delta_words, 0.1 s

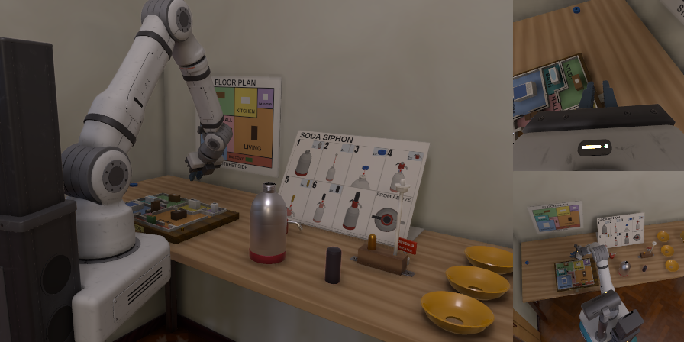R -201 313 1352, -40 69 60, 81 -3 59, 16. Base. Camera 422, 0 21 98, 100 -2 0

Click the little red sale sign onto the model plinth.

R right 43 up 9 near 6 tipnear 2 cw 10 tipright 2 B500500500
